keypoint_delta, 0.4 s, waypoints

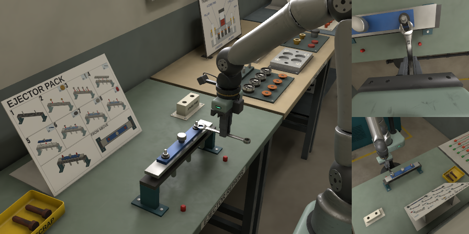R 154 656 1048, 1 100 0, 54 0 84, 13. Camera 795, 1 50 86, 100 -1 0

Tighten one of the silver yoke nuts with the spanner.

R489500503506500511493500490
